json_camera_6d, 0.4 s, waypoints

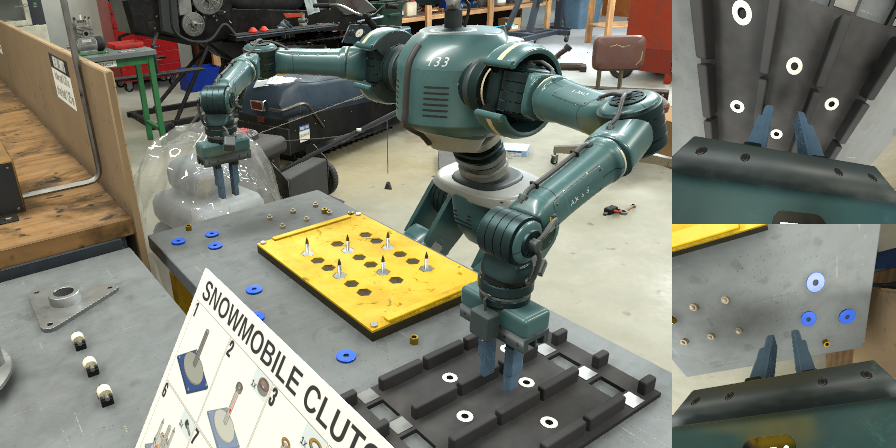R -244 -75 1408, 5 92 40, -83 26 -50, 22. L 221 204 843, 4 91 40, 55 32 -77, 31. Base. Camera 585, -5 -91 -40
{"right": {"position": [-0.244, -0.075, 1.408], "rotation": [0.561, 0.304, -0.770, -0.826, 0.259, -0.500], "gripper": 0.022}, "left": {"position": [0.221, 0.204, 0.843], "rotation": [0.834, -0.256, 0.488, 0.550, 0.316, -0.773], "gripper": 0.031}, "base": [0.000, 0.000, 0.000]}

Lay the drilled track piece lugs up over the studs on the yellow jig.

{"right": {"position": [-0.252, -0.077, 1.416], "rotation": [0.595, 0.295, -0.748, -0.802, 0.280, -0.528], "gripper": 0.022}, "left": {"position": [0.222, 0.204, 0.843], "rotation": [0.834, -0.256, 0.488, 0.550, 0.316, -0.773], "gripper": 0.031}, "base": [0.000, 0.000, 0.000]}
